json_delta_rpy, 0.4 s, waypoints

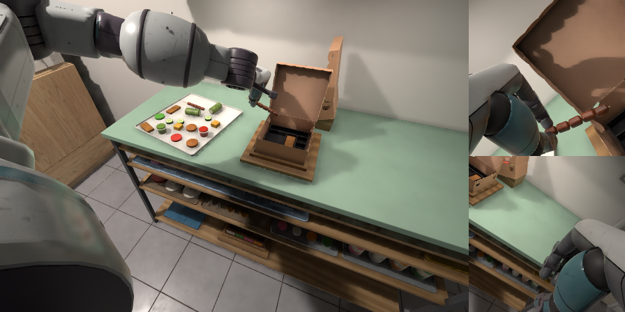R 521 -250 292, 1 0 -100, 93 38 0, 22, tips 21 36 153, 30 80 154, 6 79 154. L 761 478 162, 24 28 -93, -91 -26 -32, 0, tips 21 -44 153, 24 -71 155, 9 -55 80. Base. Head 44 44. Camera 216 57 540, 52 50 -69, 69 -72 0

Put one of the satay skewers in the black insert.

{"right": {"position": {"x": 0.2, "y": 0.0, "z": -0.1}, "rotation": {"roll": 0.1, "pitch": 0.0, "yaw": 0.0}, "thumb": {"thumb_x": 0.2, "thumb_y": 0.1, "thumb_z": 0.0}, "middle": {"middle_x": 0.0, "middle_y": 0.1, "middle_z": 0.0}}, "left": {"position": {"x": 30.4, "y": -91.8, "z": -1.8}, "rotation": {"roll": 5.6, "pitch": -5.2, "yaw": 3.0}, "thumb": {"thumb_x": 0.1, "thumb_y": -5.7, "thumb_z": -1.3}, "index": {"index_x": 0.7, "index_y": 7.3, "index_z": -2.2}, "middle": {"middle_x": 0.0, "middle_y": -0.1, "middle_z": 0.0}}, "head": {"pan": 0.0, "tilt": -0.1}}
